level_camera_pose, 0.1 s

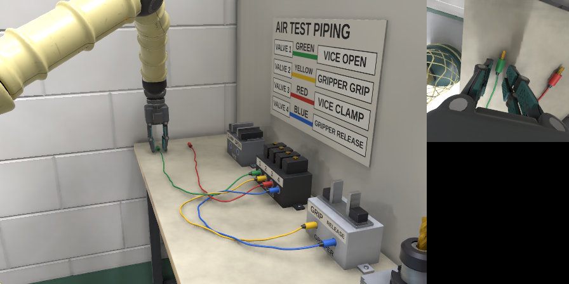R -205 453 1333, 0 100 -1, 97 0 26, 30. Base. Camera 479, 0 32 95, 100 1 0
R449613583500600499597500526030 B500500500

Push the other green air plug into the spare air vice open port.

R449615583500600499597500526030
